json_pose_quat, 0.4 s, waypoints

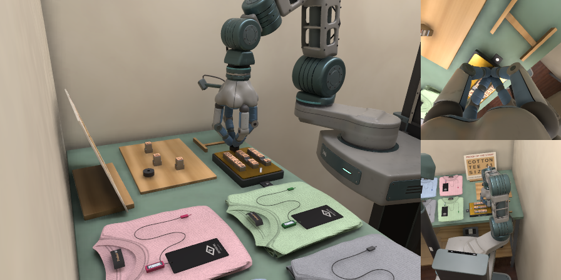R 443 -16 56, 0 -1 -100, -99 -14 0, 5, tips 0 -12 156, 12 0 155, 0 12 156, -11 0 156. Base. Camera 650 702 353, -18 -91 -37, -98 19 2
{"arm": {"position": [0.443, -0.016, 0.056], "rotation": [0.002, 0.754, -0.657, 0.001], "gripper": 0.005, "thumb": [0.000, -0.012, 0.156], "index": [0.012, 0.000, 0.155], "middle": [0.000, 0.012, 0.156], "ring": [-0.011, 0.000, 0.156]}, "base": [0.000, 0.000, 0.000]}

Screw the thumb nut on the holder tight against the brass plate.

{"arm": {"position": [0.441, -0.015, 0.048], "rotation": [0.002, 0.752, -0.659, 0.001], "gripper": 0.013, "thumb": [0.000, -0.016, 0.157], "index": [0.015, 0.000, 0.157], "middle": [0.000, 0.016, 0.158], "ring": [-0.015, 0.000, 0.158]}}
